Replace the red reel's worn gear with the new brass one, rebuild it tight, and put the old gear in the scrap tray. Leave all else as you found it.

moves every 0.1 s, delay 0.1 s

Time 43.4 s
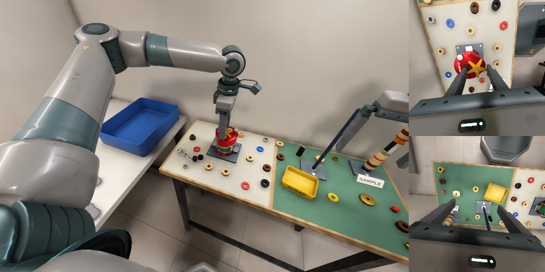C543 R614585319500600500410500544128e653537246 L519603365500600500479500402059e434527359

L501498496500426500500e505487497
L501498496500426500500e506487497
L502498497500426500500e507487497
L502498497500426500500
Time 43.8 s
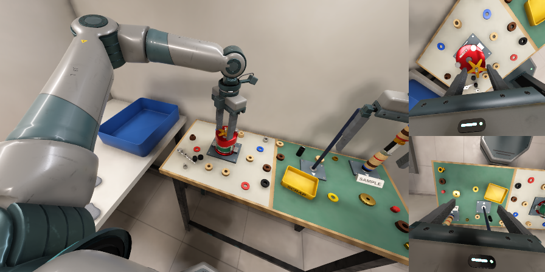C543 R614585319500600500410500544128e653537246 L519603363500600500560500420059e435522358

L503498498500426500500e508487496
L503498499500426500500
L503498500500427500500e509485495
L503498500500427500500
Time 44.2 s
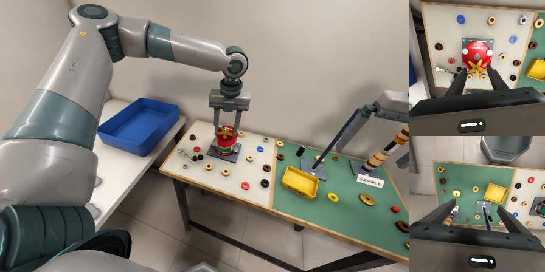C543 R614585319500600500410500544128e653537246 L520603363500600500600500493059e437518357

L503498501500426500500e509485495
L502498502500426500500
L502498502500427500500e510484494
L501498502501443500500
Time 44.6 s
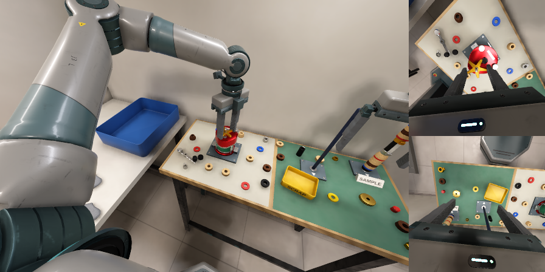C543 R614585319500600500410500544128e653537246 L521603363500600500571500571059e439513355

L500498501501466500513
hold
L499499499500497500500
L499500499
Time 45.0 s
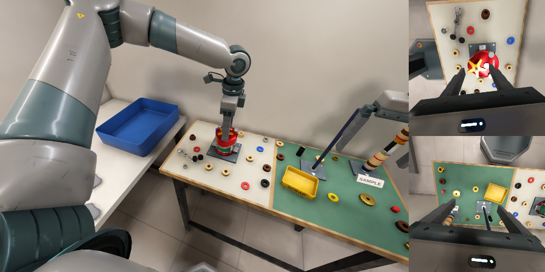C543 R614585319500600500410500544128e653537246 L522603364500600500528500596072e441509354

L499500499500501500500
L499499499500517500500
L498499497500540500500e498510504
L497499496500560500500
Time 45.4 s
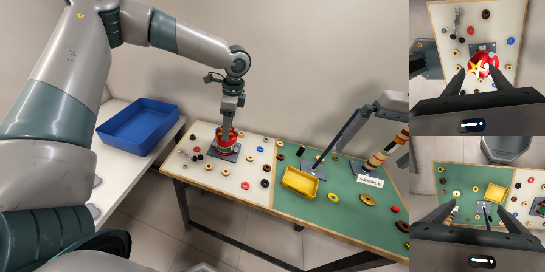C543 R614585319500600500410500544128e653537246 L522603364500600500531500595072e441509354

L496499496500569500500
L496499497500572500500e494518507
L496500498500572500500e495518507
L496500499500572500500e495516506
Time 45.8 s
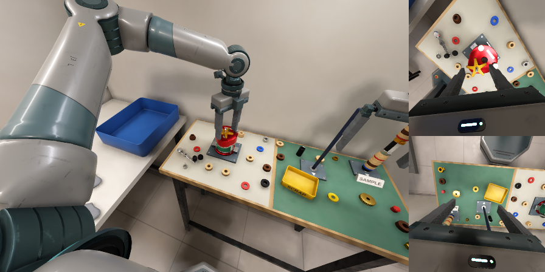C543 R614585319500600500410500544128e653537246 L521603363500600500586500550072e438514356

L496500500500572500500e495516506
L496499500500573500500e495515505
L496499501500573500500e496516505
L496499501500573500500e497514504
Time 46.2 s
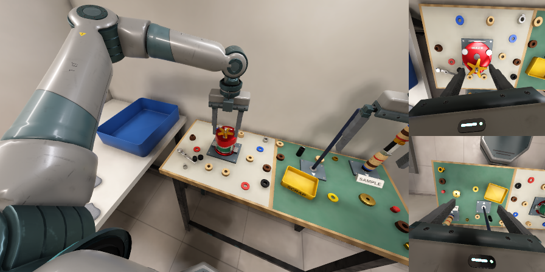C543 R614585319500600500410500544128e653537246 L520603363500600500595500469072e436519357

L497499502500572500500e498514504
L497499502500572500500
L498499503501572500500
L499500503501573500500e500514504
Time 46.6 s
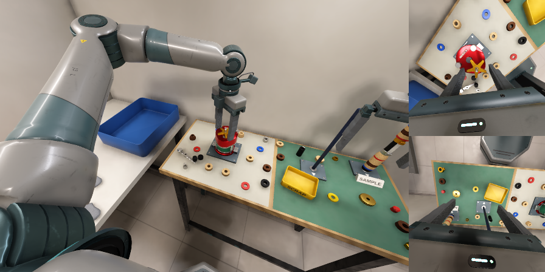C543 R614585319500600500410500544128e653537246 L519603364500600500541500409072e434524359

L500499503500573500500
L501499502500573500500e503510503
L501499502500572500500
L502499502501572500500
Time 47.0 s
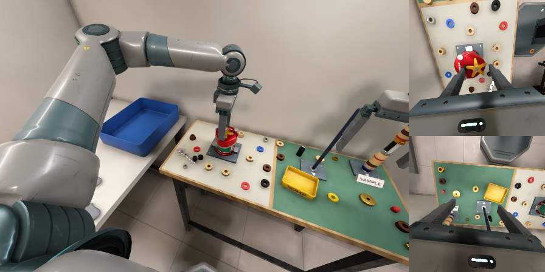C543 R614585319500600500410500544128e653537246 L519603365500600500459500409072e434528360

L502499502500572500500e504511503
L503499501500573500500
L503500500500573500500e504507502
L503499499500573499500
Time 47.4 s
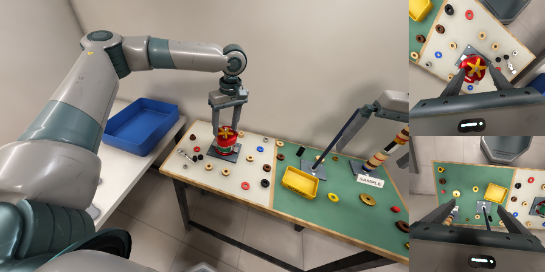C543 R614585319500600500410500544128e653537246 L519603366500600500405500470072e435531361

L503499498500572500500
L502499498500556500500
L501499498500533500500
hold
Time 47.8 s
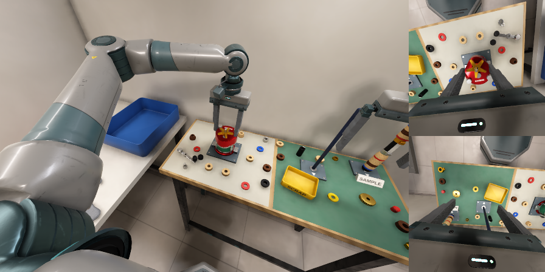C543 R614585319500600500410500544128e653537246 L521603366500600500413500548072e436534361

hold
hold
L499500499500500500460
L500500500500500500460
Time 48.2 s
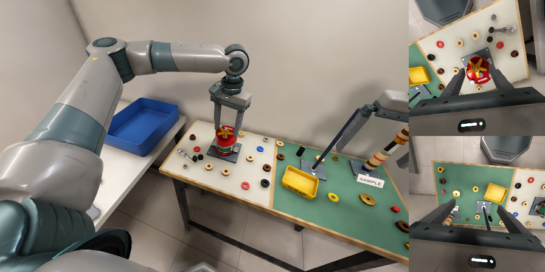C543 R614585319500600500410500544128e653537246 L521603365500600500419500558072e436535361

L500499500500500500490
L499499500501500500490
L499499500501499500490
L499499500500483500490e499495499
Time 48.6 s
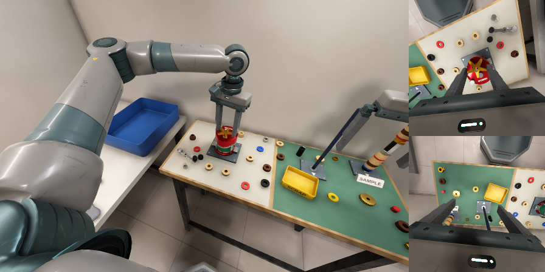C543 R614585319500600500410500544128e653537246 L521603366500600500419500558059e436535362

L498499500500460500500
L497499500500440500500
L496499500500431500500e497492498
L496499499500428500500e498491498
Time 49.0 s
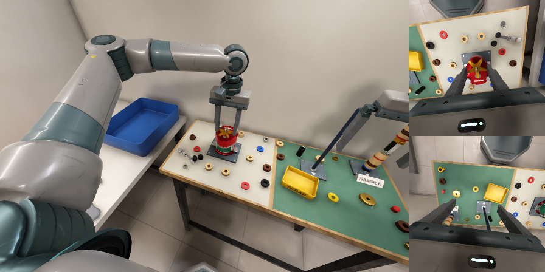C543 R614585319500600500410500544128e653537246 L520603366500600500404500526059e436533361

L496499499500428500500e499491498
L496499498500427500500e499492498
L496499497500427500500e500492498
L497499497500427500500e501491498
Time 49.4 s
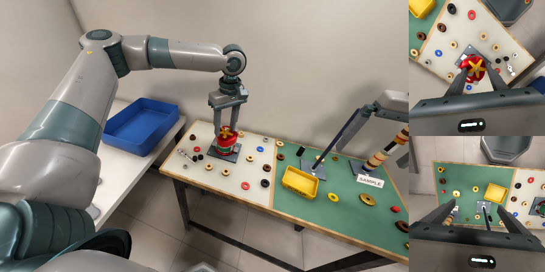C543 R614585319500600500410500544128e653537246 L519603366500600500416500446059e434530360

L498499496500428500500
L498499496500428500500
L499499496500427500500e504489497
L500499496500427500500e505487497
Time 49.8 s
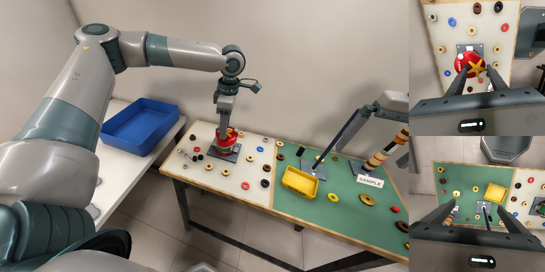C543 R614585319500600500410500544128e653537246 L519603365500600500483500401059e434527359

L501499496500427500500e506487497
L501499496500428500500e507488497
L502499497500428500500e507488497
L502499497500427500500
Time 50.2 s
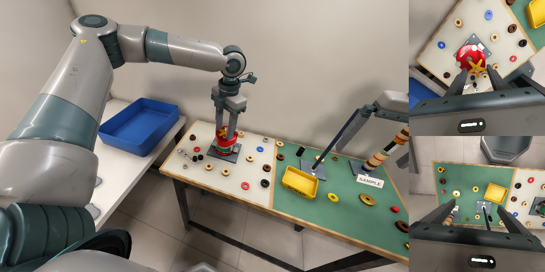C543 R614585319500600500410500544128e653537246 L519603363500600500563500422059e435522358

L503499498500427500500e508486496
L503499499500427500500
L503499500500428500500
L503499500500428500500e509487496
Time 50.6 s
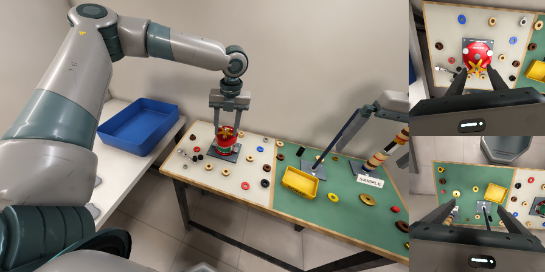C543 R614585319500600500410500544128e653537246 L520603363500600500600500495059e437517357

L503499501500427500500
L502499502500427500500e510484494
L502499502500428500500
L501499502500444500500
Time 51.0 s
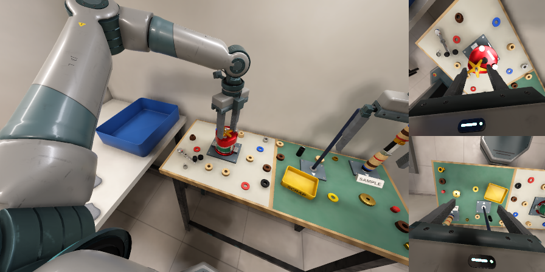C543 R614585319500600500410500544128e653537246 L521603363500600500570500571059e439513355

L500499501500467500513
hold
hold
hold
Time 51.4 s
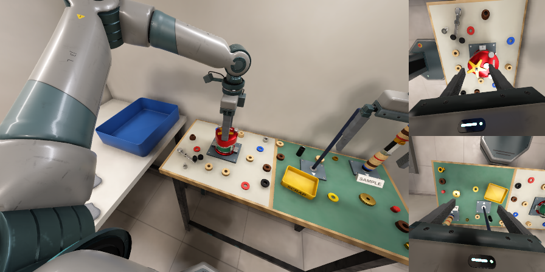C543 R614585319500600500410500544128e653537246 L521603364500600500528500596072e441509354

hold
L499499498500517500500e501503502
L498500497500540500500
L498500497500560500500
